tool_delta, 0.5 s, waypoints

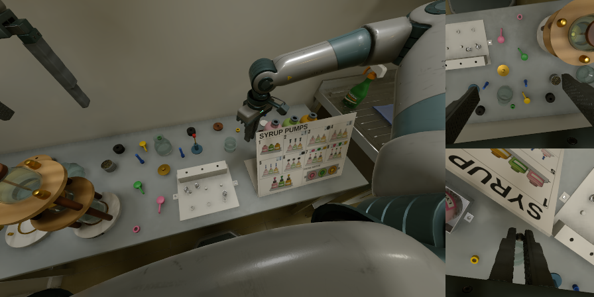R 108 497 401, -1 100 0, -76 -1 -65, 13. L -354 207 247, 0 100 0, -97 0 -26, 128. Base. Head -15 55. Camera 1488, 0 82 57, 100 0 0

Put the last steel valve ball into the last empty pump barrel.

R498361500501500505497 L500500500 B500500500 E500500
